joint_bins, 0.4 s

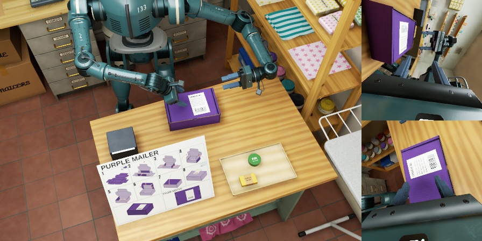R joints 85 -5 -90 68 108 -59 -28, 425 216 1020, -18 56 -81, 98 12 -13, 65. L joints 0 69 0 74 150 -96 -6, 381 409 1051, 13 -98 -15, 3 -15 99, 53. Torso joints 454. Base. Camera 1459 197 2442, -54 0 -84, 5 100 -3

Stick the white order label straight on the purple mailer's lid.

139 186 132 200 129 127 146 163 130 133 132 123 132 121 133 163 127 128 128 128
